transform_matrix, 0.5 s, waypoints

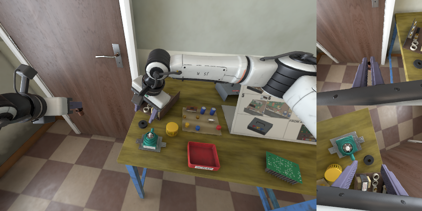R 519 -28 929, 25 18 -95, 69 65 31, 68. L 559 228 990, 74 -12 -66, -16 -99 0, 9. Base. Head -11 43. Camera 151 -16 1318, 72 -14 -68, -19 -98 0
right matrix: -0.677 0.691 0.254 0.519 0.735 0.652 0.184 -0.028 -0.039 0.312 -0.949 0.929; gripper: 0.068
left matrix: 0.650 -0.160 0.743 0.559 -0.105 -0.987 -0.121 0.228 0.753 0.001 -0.658 0.990; gripper: 0.009
base: 0.000 0.000 0.000
head: -0.193 0.752

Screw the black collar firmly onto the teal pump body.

right matrix: -0.991 -0.131 0.017 0.561 -0.131 0.991 0.010 -0.017 -0.019 0.008 -1.000 0.887
left matrix: 0.650 -0.161 0.743 0.559 -0.104 -0.987 -0.123 0.228 0.753 0.002 -0.658 0.990; gripper: 0.000
